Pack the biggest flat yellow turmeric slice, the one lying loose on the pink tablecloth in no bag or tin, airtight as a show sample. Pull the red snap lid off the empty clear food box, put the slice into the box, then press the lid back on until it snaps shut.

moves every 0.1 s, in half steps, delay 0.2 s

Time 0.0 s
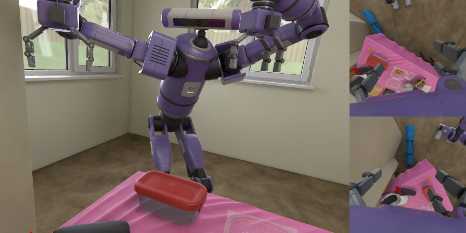C513 R421510403500600500594500534128e392471479 L559500420500600500594500535128e625452470

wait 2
R500502500
R500504500
R498506501499500498500
R497506499e497510499
R497508499501500497500e497514497
R499512498501500497500e497512499
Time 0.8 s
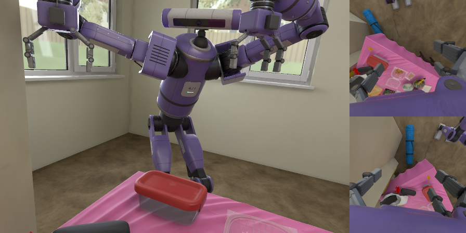C513 R421511403501600500594499534128e392472479 L559500420500600500594500535128e625452470

R499516496501500496500e497514499
R497518497501500496500e497518497
R497518497501500496500e496520499
R499520496501500496500e496520499
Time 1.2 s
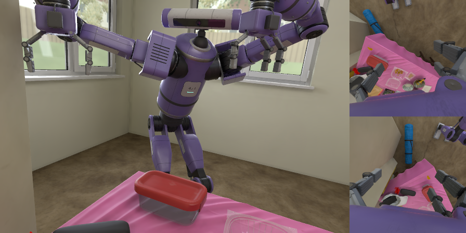C513 R421514402503600500594497534128e391475478 L559500420500600500594500535128e625452470

R503524495500498494500e496522499
R504526494500498494500e496528495
R504528494500498494500e496528495
R506530492500498494500e498528492
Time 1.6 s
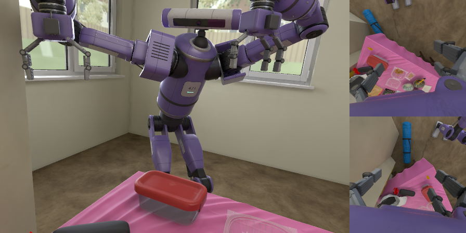C513 R421519401507600501593493535128e390480478 L559500420500600500594500535128e625452470

R508534491502498493500e499530490
R511536490502498493500e500532487
R515536487501496491500e500536487
R517536486501496491500e501538485
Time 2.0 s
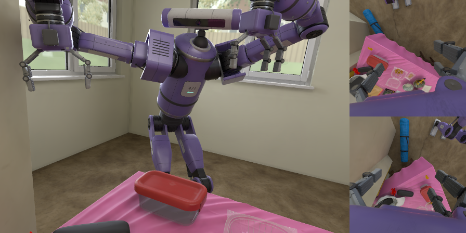C513 R422526400512599502592488537128e390487476 L559500420500600500594500535128e625452470

R521538487501494491500e504534480
R527538485501494491500e505534482
R530538482502494493500e507534477
R534538481502492493500e508536472
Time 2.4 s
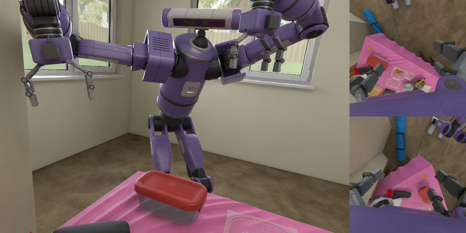C513 R427534397519598504590481540128e391494472 L559500420500600500594500535128e625452470

R539536479499490492500e512536471 Le500498500
R541536478499490492500e514534470
R546534479500490494500e515534470
R548532478500488494500e519532462
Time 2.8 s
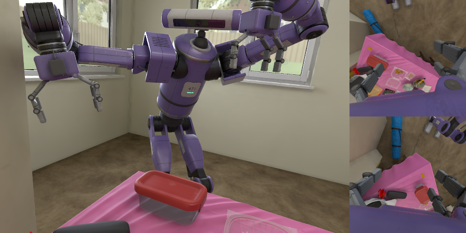C513 R434542392524597507586476545128e394501465 L559500420500600500594500535128e625452470

R553528477500488494500e521528462
R555528476500488494500e523528461
R557522475498486494500e525522460
R558522477499486496500e525514460
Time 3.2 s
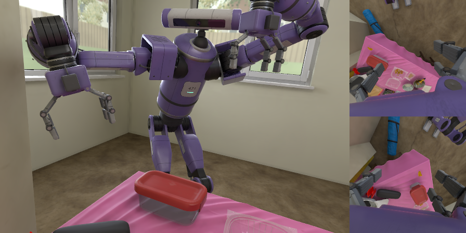C513 R447550387527596510580472553128e398507456 L559500420500600500594500535128e625452470

R560516477499486496500e527512460
R562514478499486496500e529510459
R562510478497486499500e531506459
R558508479496484499500e530500461
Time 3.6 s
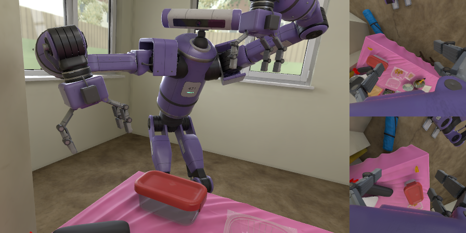C513 R458553382528595513573470561128e405510447 L559500420500600500594500535128e625452470

R558502479496484499500e530498463
R557500480496486501500e532494462
R555500482497486503500e534492462
R554498485495486504500e533490464
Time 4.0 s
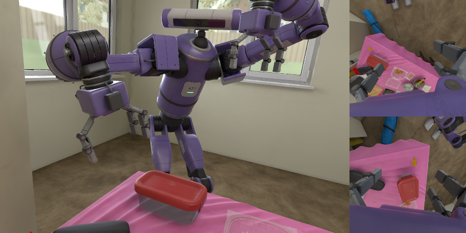C513 R471554378526595514566472570128e412509438 L559500420500600500594500535128e625452470

R552494485495488504500e531486467
R548492487494488506500e530480469
R546490485494488506500e532478469
R542488487494488506500e533482471
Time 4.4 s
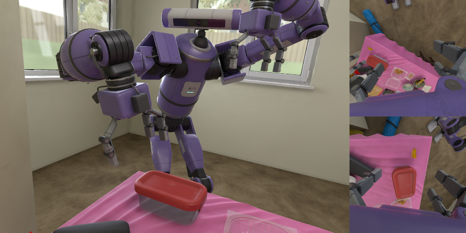C513 R484554374520597514558477578128e419506430 L559500420500600500594500535128e625452470

R538488488494488506500e531482473
R534486489494490506500e528474476
R532484488494490506500e527474479
R528482489494490506500e524472482
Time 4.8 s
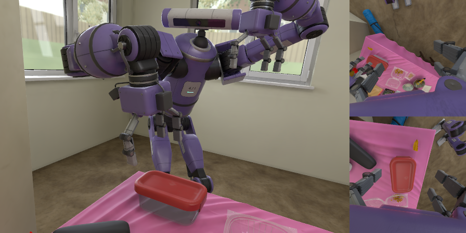C513 R492551371514598511553483583128e426502424 L559500420500600500594500535128e625452470

R526484490494492506500e522476484
R522484491492494507500e522476484
R520484489494494506500e519476488
R516486491494494506500e516478491
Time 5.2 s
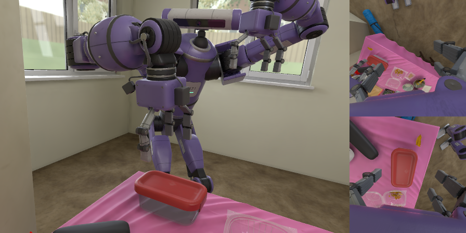C513 R498548369508599507548490587128e431496420 L559500420500600500594500535128e625452470

R512484492496494506500e513480494
R511486494496496506500e513478494
R509490495496496506500e511486494
R509490495e511486494
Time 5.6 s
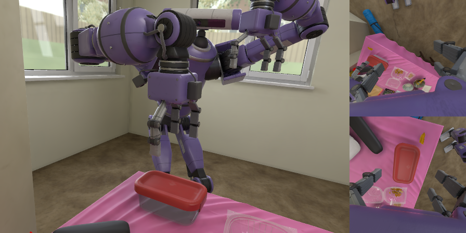C513 R501545367503600503544496589128e435492418 L559500420500600500594500535128e625452470

R507492496497498503500e506486498
R505492496
R502496499498498501500
hold
